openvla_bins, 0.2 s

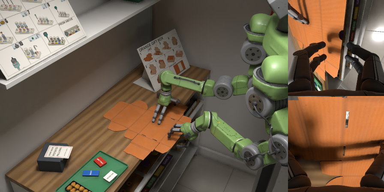R 119 109 1789, -1 82 57, -50 49 -71, 126, tips 18 -101 127, 18 103 128, -18 102 129, -18 -102 129. L 165 223 1597, -55 44 71, 66 75 5, 50, tips 18 33 147, 18 -33 147, -18 -33 147, -18 33 147. Base. Camera 1961, 0 -82 -57

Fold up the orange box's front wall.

128 129 129 128 128 128 255 128 128 128 128 128 128 128 128 128 128 128 128 114 114 125 123 134 126 101 128 128 128 128 128 128 128 128 128 128 128 128 128 128 128
